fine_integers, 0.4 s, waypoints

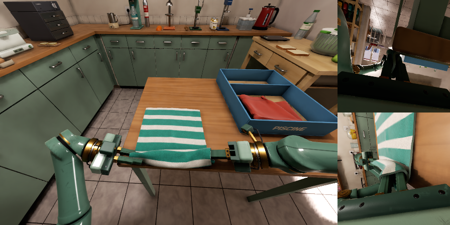R 395 -108 36, 15 88 -45, 20 -47 -86, 11. L 376 111 24, 1 -94 -34, 100 1 -1, 10. Base. Head 3 46. Camera 231 4 396, 70 4 -72, 5 -100 0
39500,-10766,3632,-20470,-1115,-2846,1099,37578,11053,2444,14457,14797,-10279,989,0,0,0,523,7981

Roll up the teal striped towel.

39393,-12826,4512,-20237,-1837,-3356,1107,37569,11038,2420,14457,14816,-10290,496,-18,6,0,531,7982
